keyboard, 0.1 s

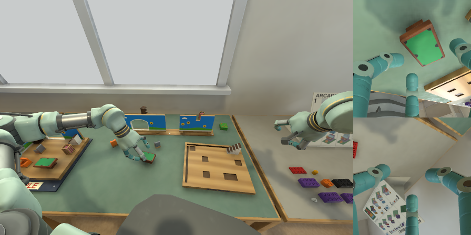R 437 359 356, 23 80 55, -3 -56 83, 49, tips 0 -41 146, 25 15 147, -24 14 147. L -166 522 355, 35 93 -11, 28 0 96, 54, tips 0 62 147, 18 -10 147, -18 -10 147. Base. Camera 589, 0 63 78, 100 0 0

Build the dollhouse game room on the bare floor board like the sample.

R> x1 L> d1 f6 x1
